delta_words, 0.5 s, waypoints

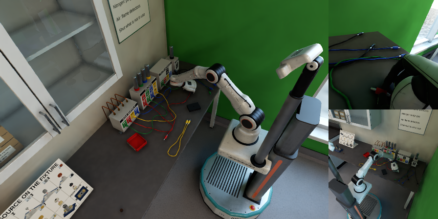R 143 1212 1354, -3 91 41, 100 -1 9, 0, tips 25 52 154, 26 80 155, 9 62 90, -14 59 80, -31 59 73. Base. Camera 2049, -5 73 68, 100 7 0

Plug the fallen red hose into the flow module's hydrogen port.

R left 9 up 56 away 2 tipnear 1 ccw 4 tipleft 1t503524486i504477486m500501498r499503498l500501498 B500500500
